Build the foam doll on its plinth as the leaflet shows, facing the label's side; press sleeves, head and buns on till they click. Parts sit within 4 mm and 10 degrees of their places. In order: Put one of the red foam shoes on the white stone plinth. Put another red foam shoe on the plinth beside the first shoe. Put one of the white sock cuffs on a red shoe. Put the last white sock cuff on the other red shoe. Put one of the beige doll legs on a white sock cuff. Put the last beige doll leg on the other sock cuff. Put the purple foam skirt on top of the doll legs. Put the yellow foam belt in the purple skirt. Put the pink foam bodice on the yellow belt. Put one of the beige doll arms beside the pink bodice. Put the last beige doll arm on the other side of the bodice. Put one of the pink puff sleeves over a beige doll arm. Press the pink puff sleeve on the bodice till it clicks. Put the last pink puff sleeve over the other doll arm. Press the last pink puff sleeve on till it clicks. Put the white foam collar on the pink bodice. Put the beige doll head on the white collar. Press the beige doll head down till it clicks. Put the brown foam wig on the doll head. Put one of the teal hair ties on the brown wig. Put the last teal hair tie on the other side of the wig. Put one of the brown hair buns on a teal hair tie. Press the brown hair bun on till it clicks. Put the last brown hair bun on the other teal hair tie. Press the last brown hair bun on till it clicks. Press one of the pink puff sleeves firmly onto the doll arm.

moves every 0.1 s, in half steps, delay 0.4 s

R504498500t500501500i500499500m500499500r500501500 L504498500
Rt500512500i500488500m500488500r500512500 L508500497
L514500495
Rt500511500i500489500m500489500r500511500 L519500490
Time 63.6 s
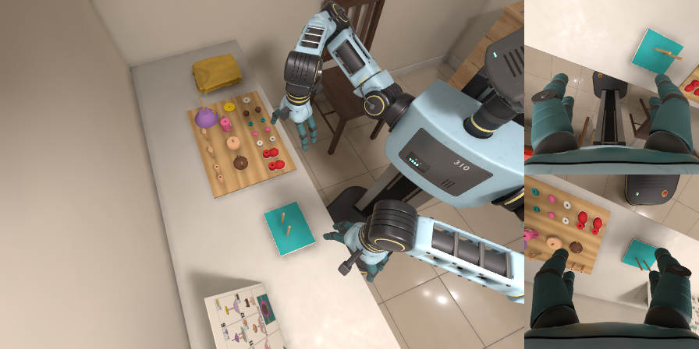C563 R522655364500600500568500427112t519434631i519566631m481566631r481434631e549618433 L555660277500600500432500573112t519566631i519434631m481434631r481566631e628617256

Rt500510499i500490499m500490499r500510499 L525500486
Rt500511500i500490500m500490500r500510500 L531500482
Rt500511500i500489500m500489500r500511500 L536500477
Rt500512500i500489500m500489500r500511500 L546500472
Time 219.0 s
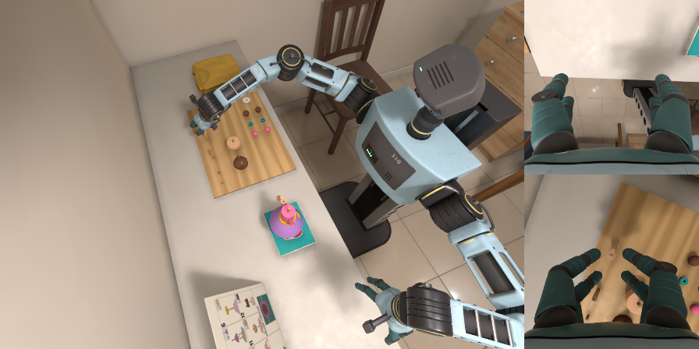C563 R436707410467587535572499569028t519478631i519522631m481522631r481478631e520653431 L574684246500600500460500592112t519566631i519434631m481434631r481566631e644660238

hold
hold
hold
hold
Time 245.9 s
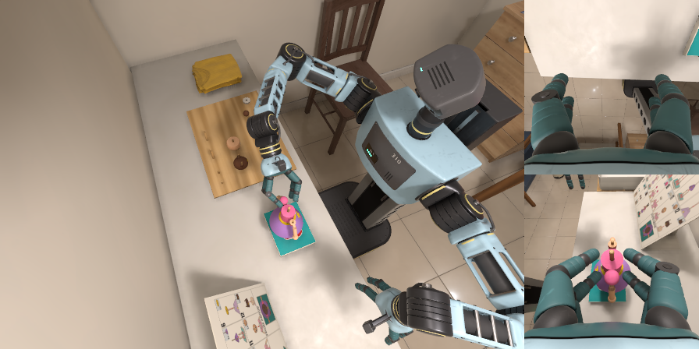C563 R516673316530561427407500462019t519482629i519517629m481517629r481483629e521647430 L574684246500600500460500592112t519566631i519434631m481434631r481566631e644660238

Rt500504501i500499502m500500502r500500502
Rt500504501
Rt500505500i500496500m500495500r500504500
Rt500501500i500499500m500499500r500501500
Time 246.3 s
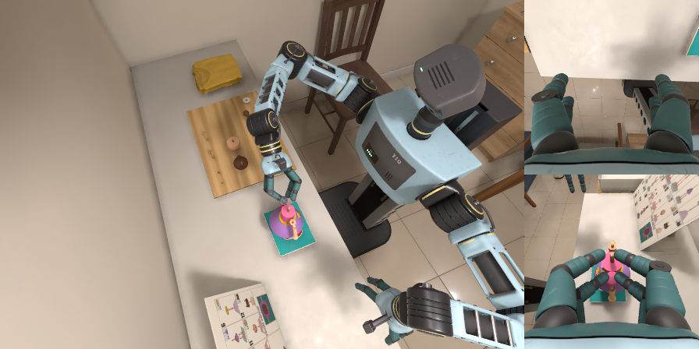C563 R516671316530561427407500462021t519480631i519518631m481518630r481482630e522646430 L574684246500600500460500592112t519566631i519434631m481434631r481566631e644660238

Rt500509496i500487494m500487495r500512495
Rt500502500i500498500m500498500r500503500
Rt500509497i500487495m500487495r500513495
Rt500514493i500479488m500479488r500520489
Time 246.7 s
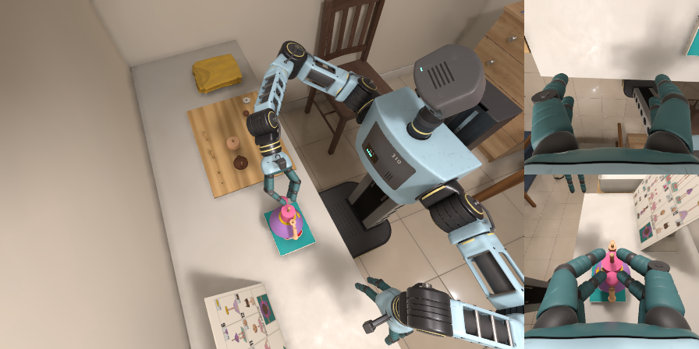C563 R516671316530561427407500462011t519486631i519513631m481514631r481486631e522646430 L574684246500600500460500592112t519566631i519434631m481434631r481566631e644660238

Rt500502499i500497499m500496499r500503499
R500502504t500496502i500507503m500506503r500495503
R500510502t500495502r500494503
R500516502m500505502
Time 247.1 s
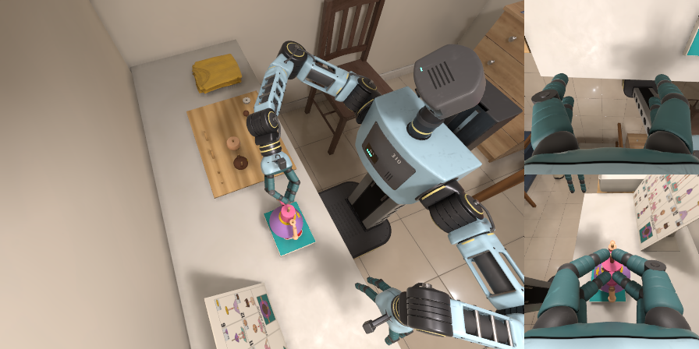C563 R516671316530561427407500462000t519493629i519504628m481506628r481494628e522646430 L574684246500600500460500592112t519566631i519434631m481434631r481566631e644660238

R502520502t500499501m500502501r500498501
R502520502
R502522504
R502524502
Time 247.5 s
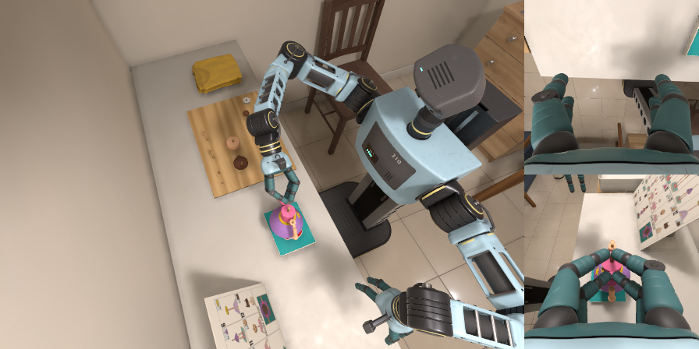C563 R516672316530561427407500462004t519489631i519509631m481510631r481490630e522647430 L574684246500600500460500592112t519566631i519434631m481434631r481566631e644660238

R502528502
R500530500
hold
R500514498
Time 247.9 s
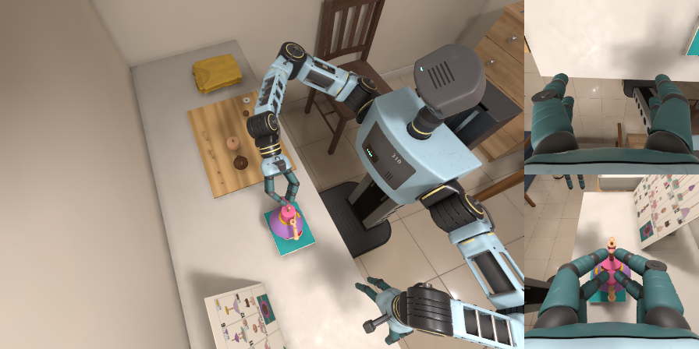C563 R516674317530561427407500462006t519489631i519511631m481511631r481489631e521648430 L574684246500600500460500592112t519566631i519434631m481434631r481566631e644660238

R500504498r500500501
R500490496
R500476498
R502470498
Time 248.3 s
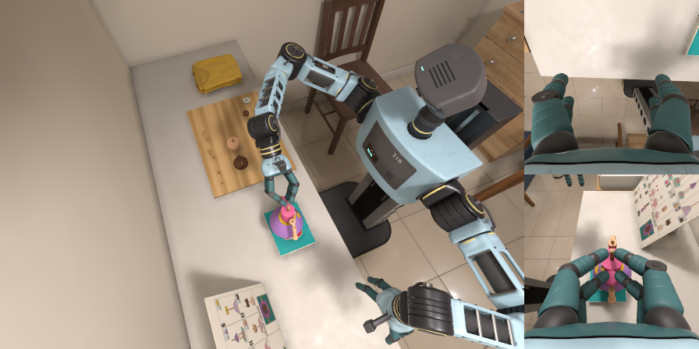C563 R516675317530561427407499462006t519489631i519511631m481512631r481489630e521648430 L574684246500600500460500592112t519566631i519434631m481434631r481566631e643660238

R504474502
hold
hold
hold
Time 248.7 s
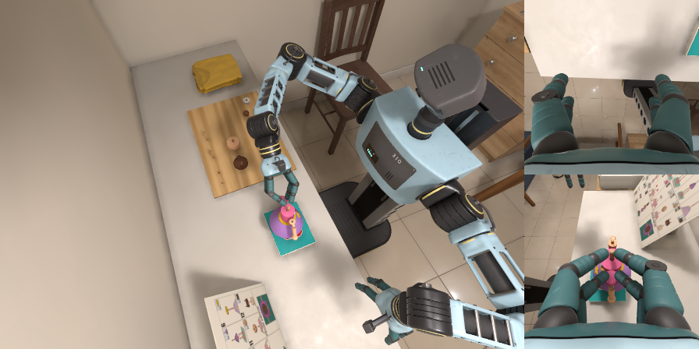C563 R516674316530562427407500462006t519489631i519511631m481512631r481488631e521647430 L574684246500600500460500592112t519566631i519434631m481434631r481566631e643660238

hold
R500482506e504488500
R496466516
R485460546
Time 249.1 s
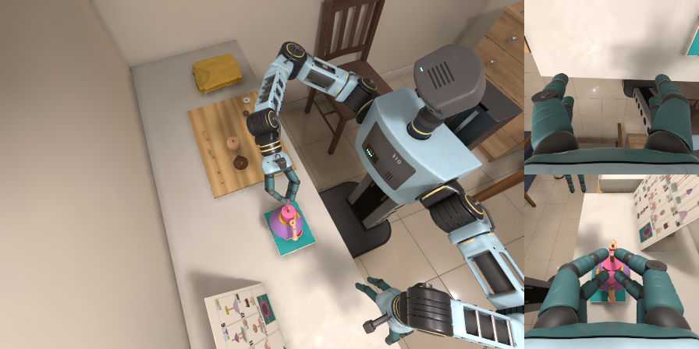C563 R516671317530561427407500462006t519489631i519511631m481511631r481489631e522647430 L574684246500600500460500592112t519566631i519434631m481434631r481566631e644660238

R470470579t500499500m500501500
R461488611500504500500
R458504629500508500500t500498500i500502500m500502500r500498500e531528595
R462520635500516500500
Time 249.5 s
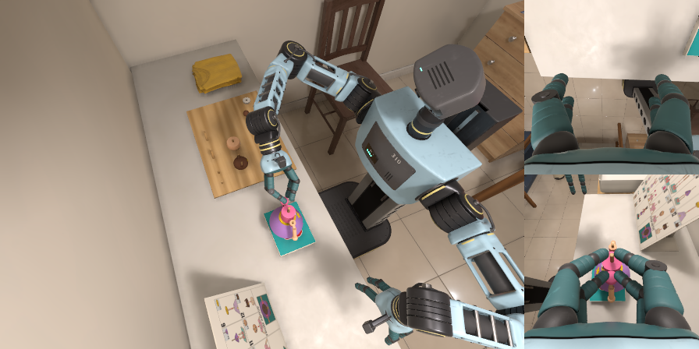C563 R515668318530561427407500462006t519489631i519511631m481511631r481489631e522645431 L574684246500600500460500592112t519566631i519434631m481434631r481566631e644660238

R470534635500522500500t500497500i500504500m500503500r500496500
R480548633502530500500
R488560632502538500500t500496500i500504500m500504500r500496500
R494568630502542500500
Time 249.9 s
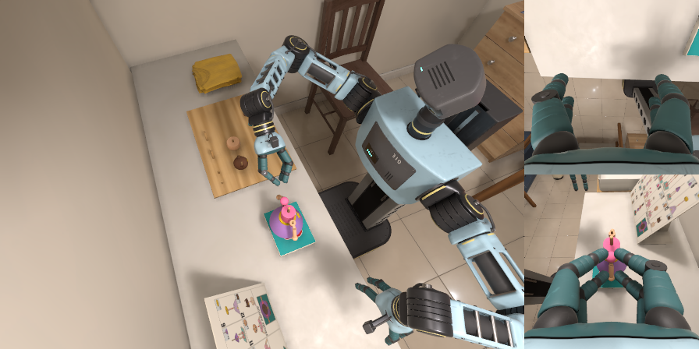C563 R509666334528561426406500465008t519488631i519512631m481512631r481488631e527649445 L574684246500600500460500592112t519566631i519434631m481434631r481566631e644660238

R498570628502546500500t500496500i500504500m500505500r500496500
R498572628502546500500
R498572626502546500500t500496500i500505500m500505500r500496500
R498572626502546500500
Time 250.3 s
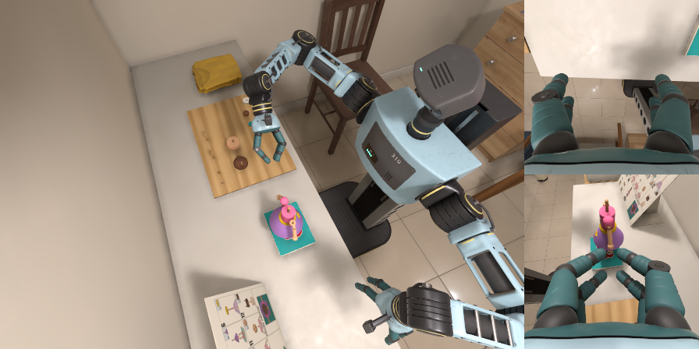C563 R505674355514561422402500481015t519484631i519516631m481515631r481484631e538659464 L574684246500600500460500592112t519566631i519434631m481434631r481566631e644660238

R498572626502546498500t500496500i500505500m500504500r500495500e629582544
R498572626502546498500e631578530
R498572626502546498500t500496500i500504500m500504500r500495500
R498574624502546498500
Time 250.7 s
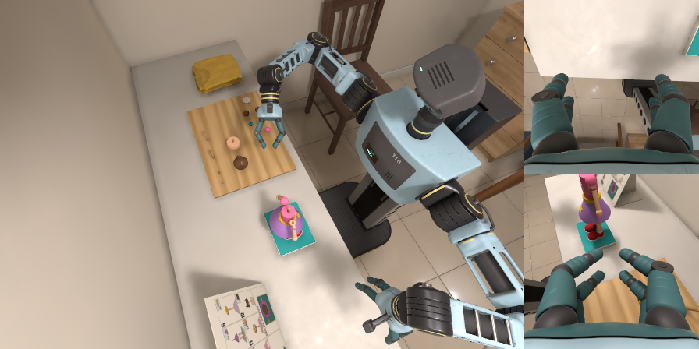C563 R504685375494561421400499507023t519480631i519520631m481520631r481481631e557672477 L574684246500600500460500592112t519566631i519434631m481434631r481566631e644660238

R499576622502544500500t500497500i500503500m500503500r500497500
R499578616502540500500
R499582608502532500500t500498500m500502500e596528485
R499586594502524500500e575526482
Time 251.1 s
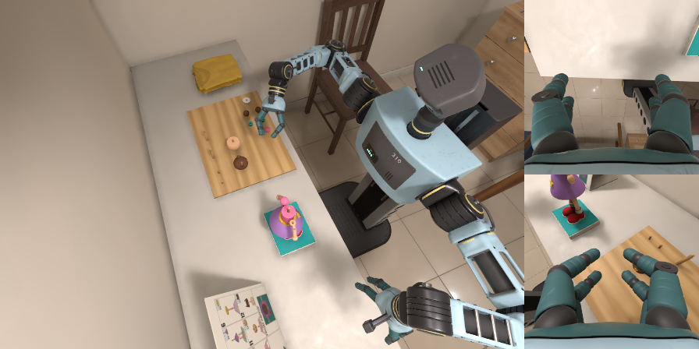C563 R503696395475561425405500531032t519476631i519524631m481524632r481476632e578683481 L574684246500600500460500592112t519566631i519434631m481434631r481566631e643660238

R500586580
R500576562502508500500
R501558544
R501536526
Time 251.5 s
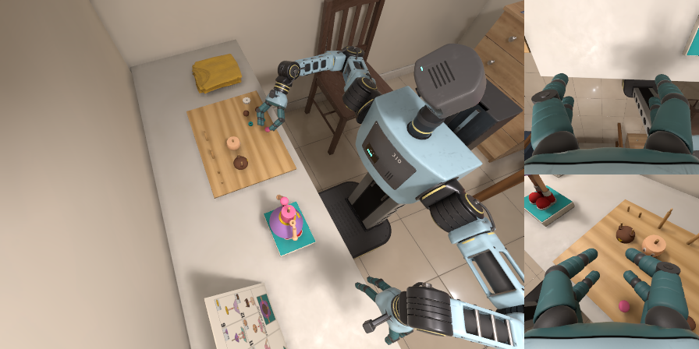C563 R502709413460561431414500550037t519473631i519526631m481526632r481474632e595689479 L574684246500600500460500592112t519566631i519434631m481434631r481566631e643660238

hold
hold
hold
hold
